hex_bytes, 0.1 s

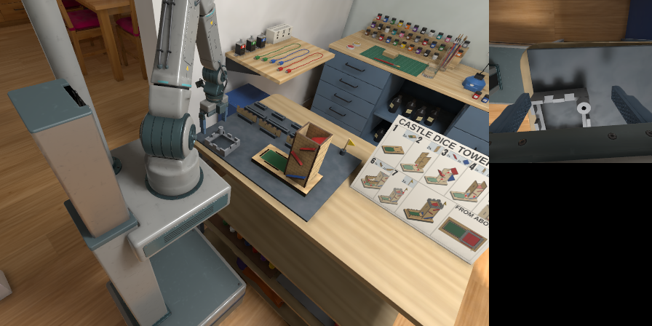R -64 684 894, 0 100 0, 63 0 77, 110. Base. Camera 754, 6 71 70, 100 -9 0

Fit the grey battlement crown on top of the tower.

7917E17CE800800800000800800800
